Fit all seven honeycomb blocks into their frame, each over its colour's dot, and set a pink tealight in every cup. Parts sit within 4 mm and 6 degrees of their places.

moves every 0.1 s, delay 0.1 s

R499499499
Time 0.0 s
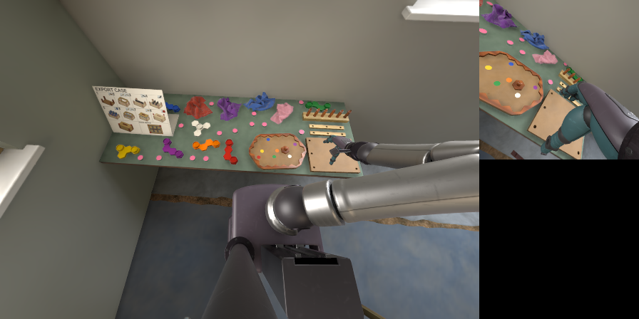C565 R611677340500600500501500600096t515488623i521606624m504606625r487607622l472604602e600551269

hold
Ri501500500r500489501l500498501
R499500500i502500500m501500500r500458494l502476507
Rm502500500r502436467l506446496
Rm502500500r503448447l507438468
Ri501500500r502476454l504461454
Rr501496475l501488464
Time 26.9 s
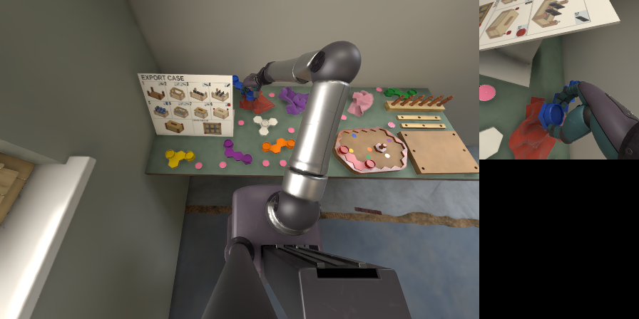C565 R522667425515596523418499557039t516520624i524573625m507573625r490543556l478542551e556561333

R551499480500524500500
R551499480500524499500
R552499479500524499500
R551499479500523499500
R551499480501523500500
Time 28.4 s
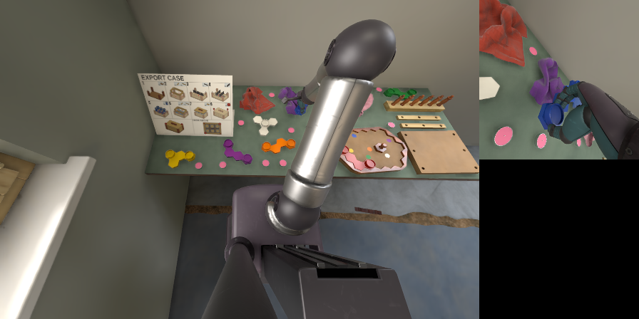C565 R588667399529596497511500599039t516520624i524573625m507573625r490543556l478542551e551547322

R552499480500523499500
R552499480500523499500
R553500480500524499500
R552499481500524499500e464530530
R552499481500524499500e465537532
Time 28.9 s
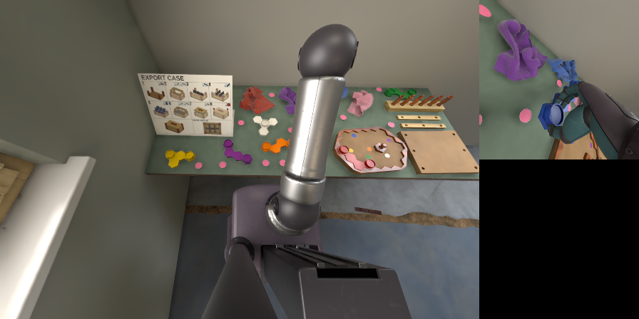C565 R610667390526596487545500590039t516520624i524573625m507573625r490543556l478542551e540554330

R552498481500523498500e470543533
R552498480500524498500e478548532
R553499480500524498500e487551530
R553500480500524499500e497553528
R554503479500523499500e508553526
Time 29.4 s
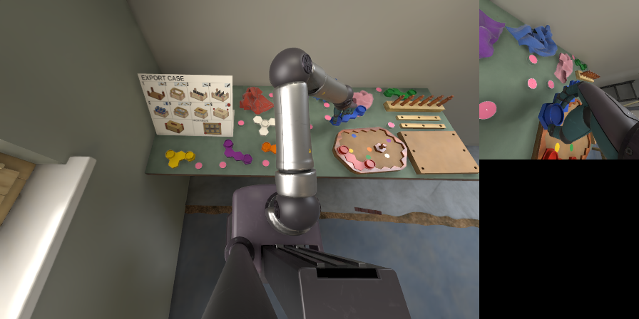C565 R632667382521595478573499569039t516520624i524573625m507573625r490543556l478542551e532574343

R556506478500523499500
R550512480500520499500
R539520484500515499500
R523520490500509499500
R510513495
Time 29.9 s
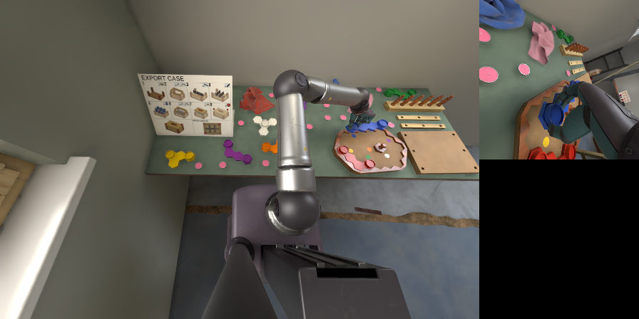C565 R651673374515595473588499547039t516520624i524573625m507573625r490543556l478542551e540592350

R503505498
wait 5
R499499499
hold
hold
R499508499
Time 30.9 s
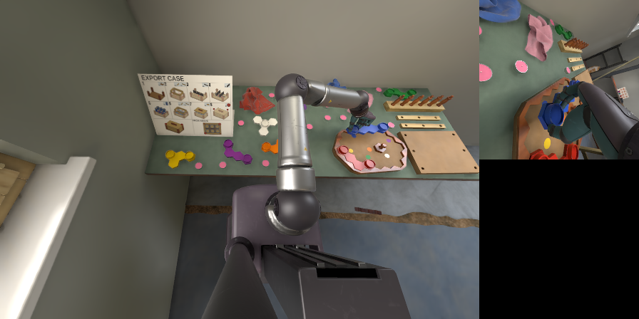C565 R652675374516595473589499546039t516520624i524573625m507573625r490543556l478542551e541594351

R499517499
R499524499
R500524499
R500517498
hold
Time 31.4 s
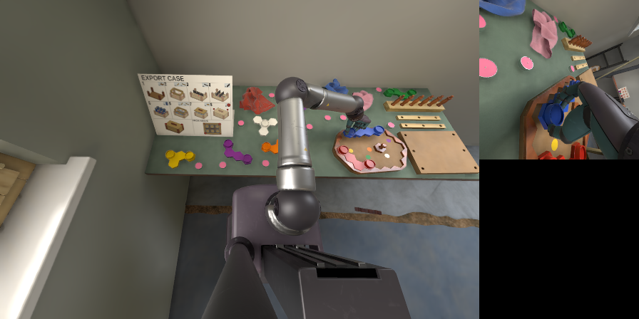C565 R651683374515595473589499546039t516520624i524573625m507573625r490543556l478542551e542598351

hold
hold
R500500499
R501502499
R501504500500500500500
R501505499
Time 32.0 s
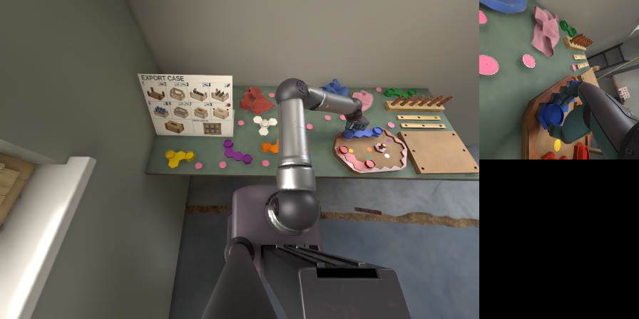C565 R652685374515595473589499546039t516520624i524573625m507573625r490543556l478542551e543599352

R500506500
R500506499
R499506500
R499506501
R498505502
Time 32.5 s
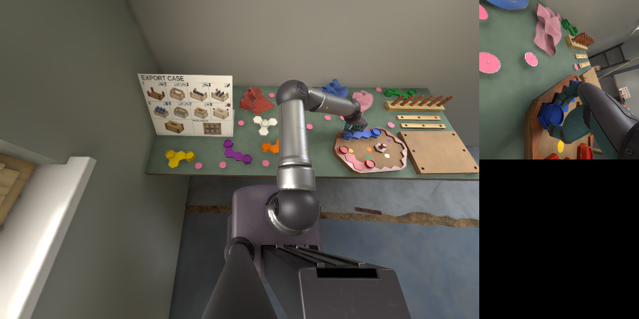C565 R652687374515595473589499546039t516520624i524573625m507573625r490543556l478542551e543600352

R499505501e498508501
R499504500t503523494i498487497e499507501
R499503499e499507501
hold
hold
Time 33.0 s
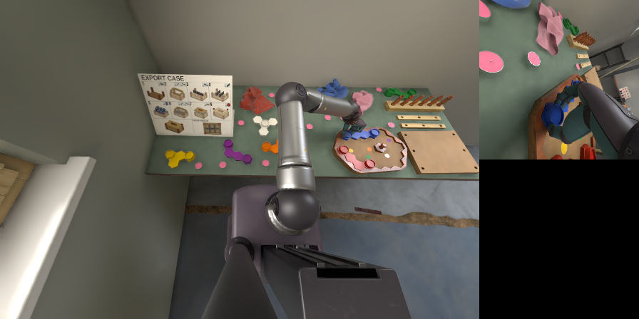C565 R652689375515595473589499546039t516520624i524573625m506573625r490543556l478542551e543602352

hold
R500500500500499500500
Rt502518496i499490498m499491497
Rt501506499i500497499m500497499
R500500499t500499500i500501500m500501500
Rt500497500i500504500m501503500
Rt500496500i500505500m500505500
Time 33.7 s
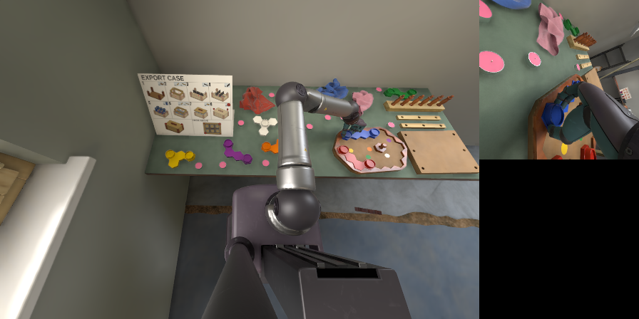C565 R652689375516595473588499547042t515518624i524574625m506574625r490543556l478542551e543602352

Rt500493500i500508500m500508500r500498504l501498502
Rt500495500i500505500m500506500r500499503l501497503
Rt500497500r500498507l501498506
R500497499r500500504l500499505
R500487499r500499503
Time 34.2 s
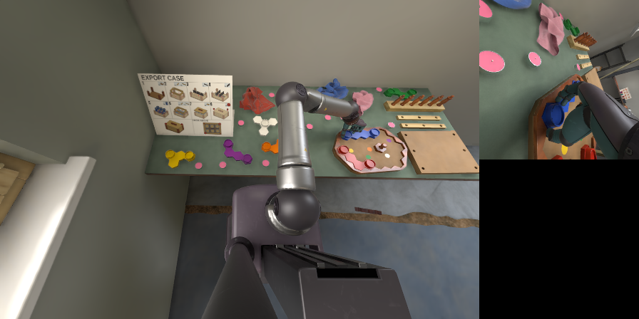C565 R652689374516595473588499547055t515512624i524581625m506582625r490541561l479539555e543602352

R497474499501501501500t500501500r500500502l500500502
R485462497502502501500r500500502l500500502
R469457494503503502500r500500502
R452464491504503502500r500500502e455469491
R441474489504504503500
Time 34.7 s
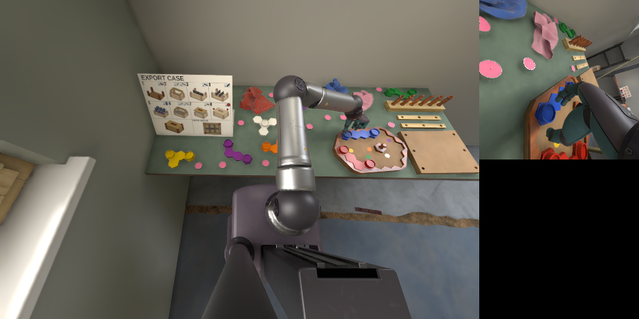C565 R646677374514596475589499545055t515512624i524581625m506582625r490541565l478539559e534590350

R435485488504504503500r500499501
R433491488504504502500
R432496488504503502500
R432498488504503503500e441491476
R432499488505503503500e441495473
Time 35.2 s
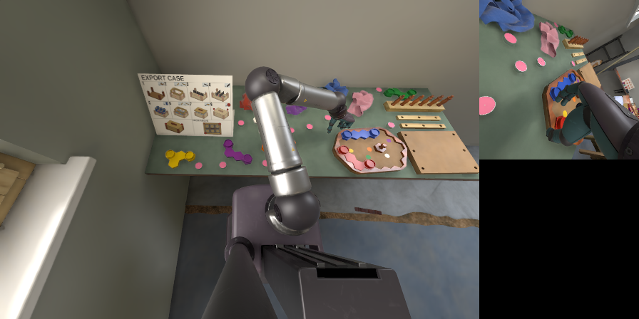C565 R618671370510598481592499540055t515512624i524581625m506582625r490540566l478539559e510582342

R433499488505504503500
R432500488504504502500
R433499488504504502500
R432500488504503503500
R433499488505503503500e445510451
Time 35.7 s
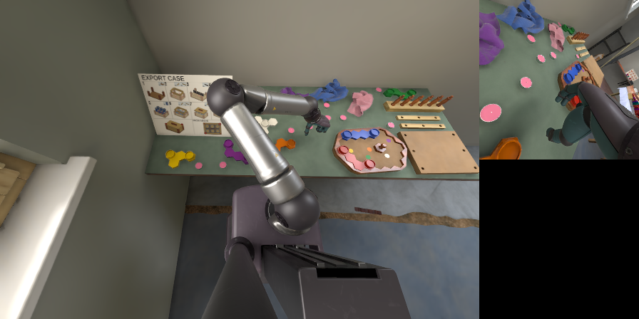C565 R588671365506599488594499535055t515512624i524581625m506582625r490540566l478539559e485583326

R433500488505503503500
R433501488504504502500
R434504488504504502500
R435507488504503502500e461522440
R437515489505503502500e467525442
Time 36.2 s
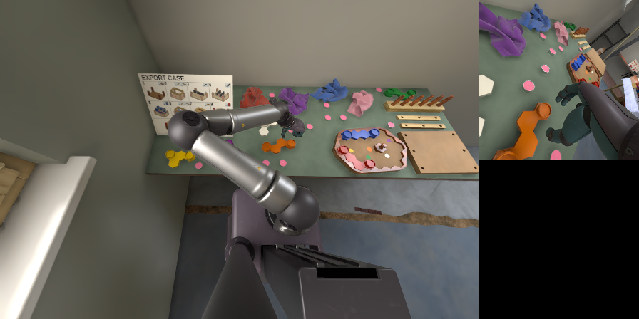C565 R556672361502600495596499530055t515512624i524581625m506582625r490540566l478539559e464590302

R441522489505503502500e473528446
R457530492e483526465
R475531495502502502500e491522484
R491523498
R498512499
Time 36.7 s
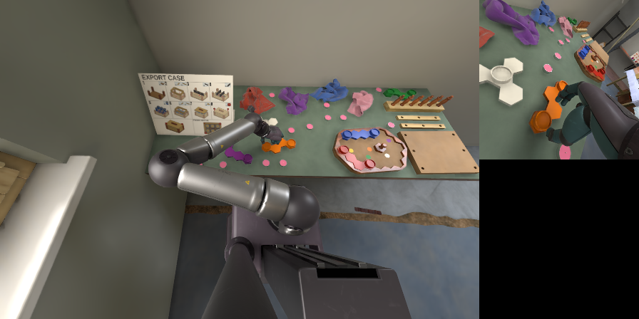C565 R540682358500600500596500526055t515512624i524581625m506582625r490540566l478539559e456600289

hold
hold
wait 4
R502500499
hold
hold
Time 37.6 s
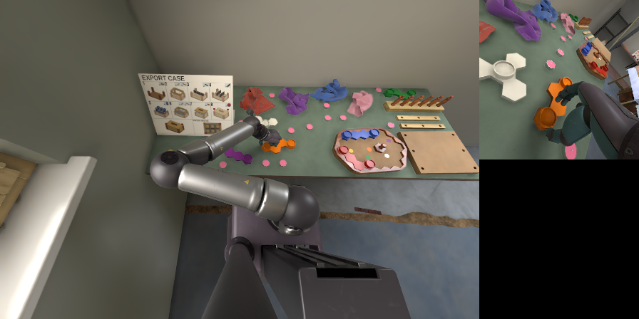C565 R539685358500600500596500526055t515512624i524581625m506582625r490540566l478539559e456601289

hold
R501506500
R501513500
R501521501
R501523500
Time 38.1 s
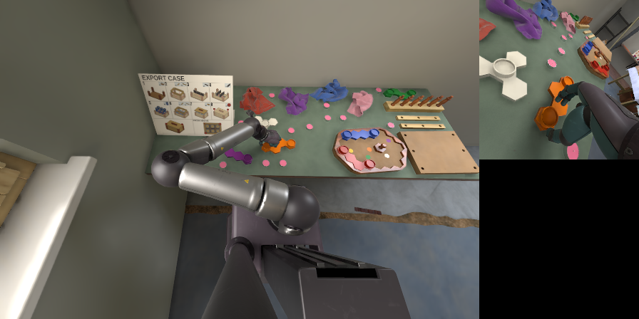C565 R539688359500600500596500526055t515512624i524581625m506582625r490540566l478539559e456602290

R501518499500500499500
R500511499
hold
hold
hold
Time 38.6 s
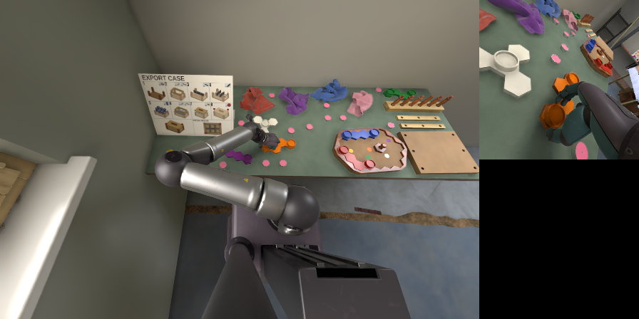C565 R539694359501600500596499526055t515512624i524581625m506582625r490540566l478539559e456606291

Rt500505500i500495500m500495500
hold
Rt500505500i500495500m500495500
Rt500504500i500495500m500495500
Rt500504500i500495500m500495500
Rm500495500
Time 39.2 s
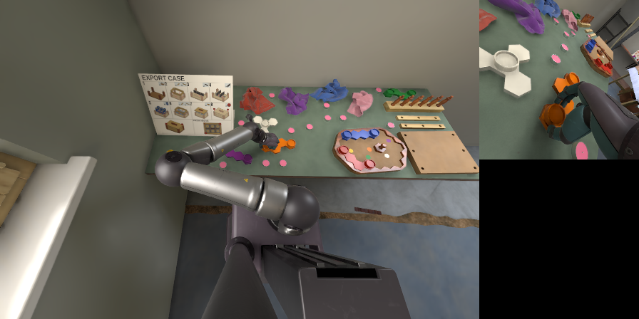C565 R539694359501600500596499526042t515518624i524575625m506575625r490540566l478539559e456606291

Rt500501500i499500500m500499500
Rt500507499i499498500m500498499r500500499l501500499
Rt501515497i499494499m500495498r500500497l501500497
Rt501518497i499492499m500492498
Rr500500497
Rt501517497i499490498m499490498r500500497l501501498
Rl501501498
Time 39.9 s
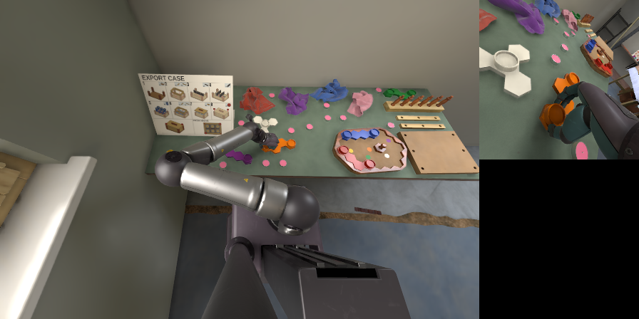C565 R539694359501600500596499526039t515520624i524574625m506574625r490540563l479539556e456606291

Rr500500497l501501498
Rt501518496m500491497r500500497l500500498
hold
R501498499r500501497l500500498
R501486499
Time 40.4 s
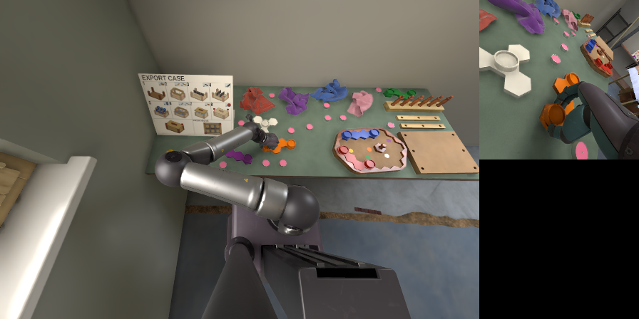C565 R539693359501600500596499526039t515519624i524573625m506573625r490540558l479540553e456606291

R503471499e499485492
R510454499501499500500r499501499l500501499e503474495
R521445498500498500500e506466500
R537447498500497500500e514459515
R552457497500497500500r500502499l500501499e522456530
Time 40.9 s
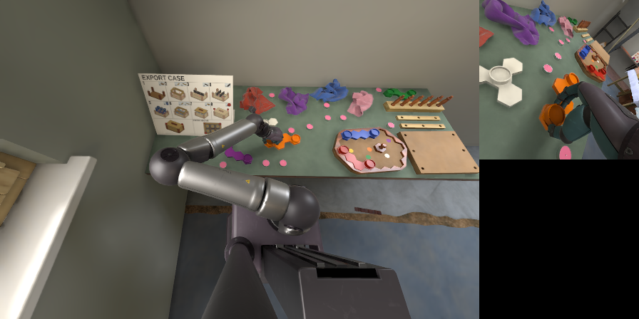C565 R547674358500600500596500529039t515519624i524573625m506573625r490541557l478541551e458594291

R563470497500496500500e532454544
R569480496500496500500
R571489496500496499500
R572495496500496499500e569447554
R572498495500495499500e584445549
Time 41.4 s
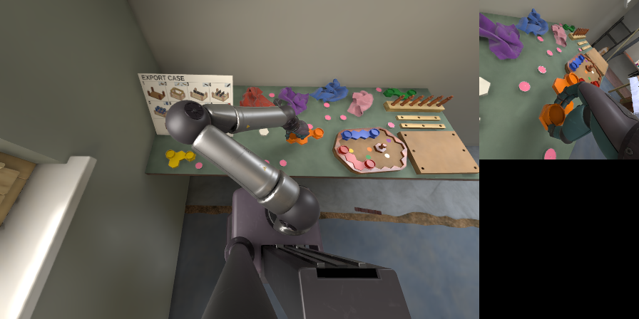C565 R573667357500600500594500534039t515519624i524573625m506573625r490543556l478542551e478572313

R572499496500495499500e599442539
R572499495500496499500e601450529
R571499495500496499500e585473525
R571499495500496499500e563499529
R571499496500495499500e553513530
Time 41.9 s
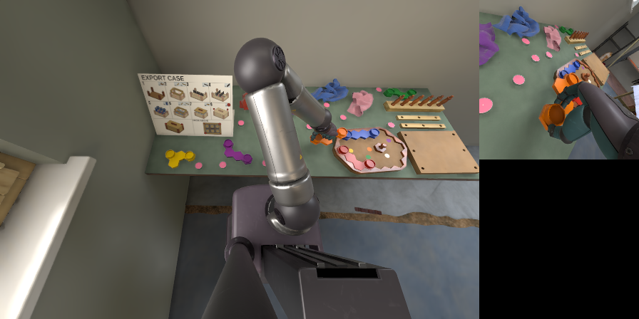C565 R602668355500600499592500539039t515519624i524573625m506573625r490543556l478542551e516556327

R572499497500495499500e552518529
R572499497501495499500
R572499496500495499500
R572499496501495499500
R572500496500496499500
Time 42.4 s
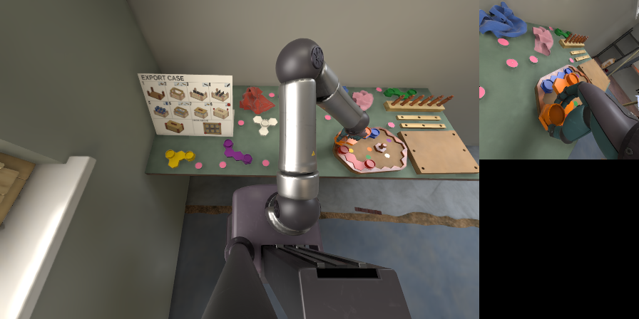C565 R636668354501600499588500547039t515519624i524573625m506573625r490543556l478542551e539564338

R572501496500496499500
R571504496500496499500e558527507
R569507496501496499500e557530504
R555515497501497499500
R537520498
